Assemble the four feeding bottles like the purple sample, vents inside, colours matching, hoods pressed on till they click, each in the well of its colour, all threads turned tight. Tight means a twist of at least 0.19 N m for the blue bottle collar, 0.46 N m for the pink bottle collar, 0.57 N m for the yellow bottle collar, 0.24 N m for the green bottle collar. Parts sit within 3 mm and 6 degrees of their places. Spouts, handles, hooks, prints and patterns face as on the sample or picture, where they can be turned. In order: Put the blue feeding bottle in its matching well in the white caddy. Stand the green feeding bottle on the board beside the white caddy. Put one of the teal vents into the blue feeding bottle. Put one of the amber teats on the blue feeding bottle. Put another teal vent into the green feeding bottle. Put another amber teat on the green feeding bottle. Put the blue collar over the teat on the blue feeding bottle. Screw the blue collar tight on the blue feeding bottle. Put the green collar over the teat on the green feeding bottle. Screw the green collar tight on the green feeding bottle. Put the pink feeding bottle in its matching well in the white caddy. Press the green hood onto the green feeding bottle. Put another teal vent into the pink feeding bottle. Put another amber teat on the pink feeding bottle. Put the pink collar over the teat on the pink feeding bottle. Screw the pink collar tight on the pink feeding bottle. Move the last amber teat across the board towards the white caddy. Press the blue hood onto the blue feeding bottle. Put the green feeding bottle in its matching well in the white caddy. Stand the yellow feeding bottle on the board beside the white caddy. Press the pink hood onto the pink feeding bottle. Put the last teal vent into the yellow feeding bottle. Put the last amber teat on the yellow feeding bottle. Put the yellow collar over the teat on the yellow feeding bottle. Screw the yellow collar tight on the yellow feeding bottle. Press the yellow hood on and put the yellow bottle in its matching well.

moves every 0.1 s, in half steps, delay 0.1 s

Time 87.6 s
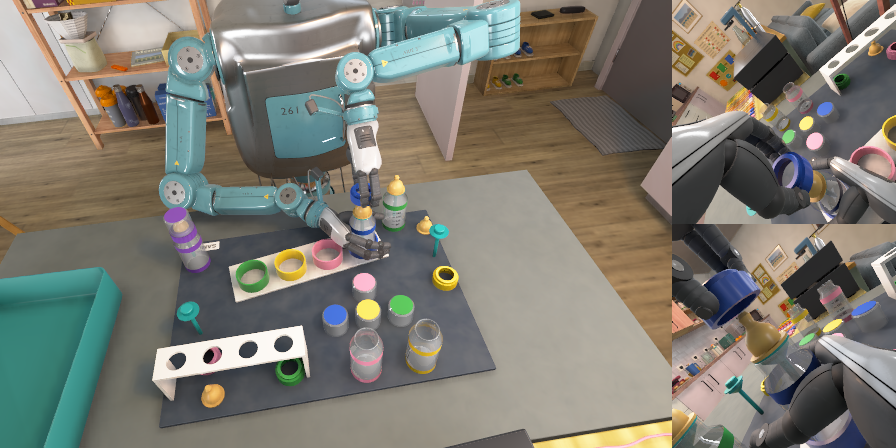C546 R516661401598516507507500400077t515501625i521593625m504593625e397659439 L506631400499600500474500597043t516484624i520426625m504426625e569574447

hold
R502500500t500503500i500495500m500495500 L500516500
R504500500 L500532500500502498500
Rt500503500i500495500m500495500 L500542500e496518492
Rt500503500i500495500m500495500 L500542500500500500500e498514494
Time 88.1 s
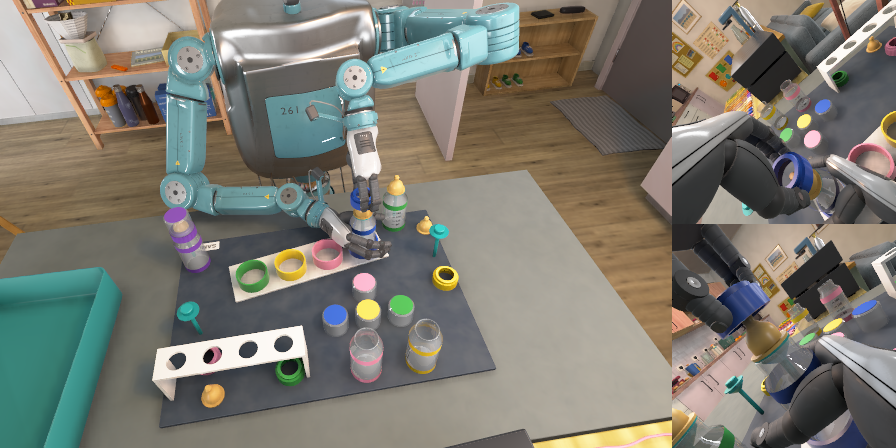C546 R517661401598516506507500400070t515503625i521588625m504588625e398659439 L506637400500600500475500597043t516484624i520426625m504426625e569577446

Rt500503500i500495500m500495500 L500532500
Rt500503500i500495500m500495500 L500522500
Rt500503500i500495500m500495500 L500512500
Rt500503500i500495500m500495500 L502508500
Rt500503500i500495500m500495500 L502508500
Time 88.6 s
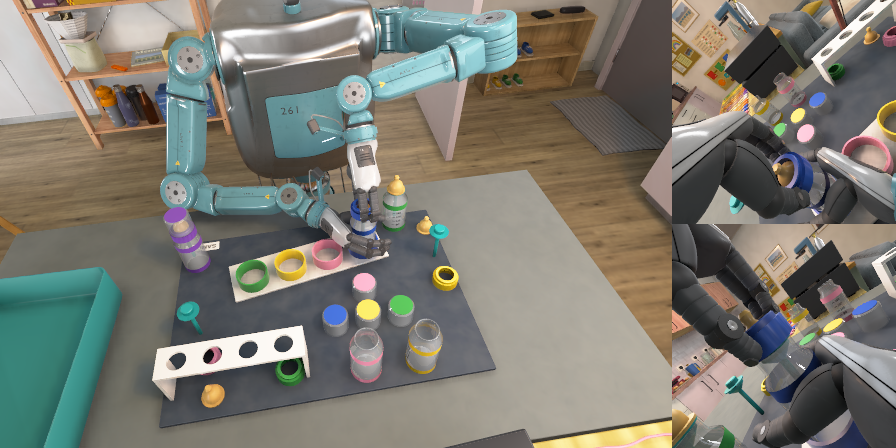C546 R516661401598516506507500400058t515507625i521581625m504581626e398659439 L506642400500600500475500597043t516484624i520426625m504426625e569579446

R500500500t500504500i500495500m500495500 L500512500
Rt500504500i500495500m500495500
Rt500504500i500495500m500495500 L500504500
Rt500499500i500495500m500495500
Ri500495500m500495500
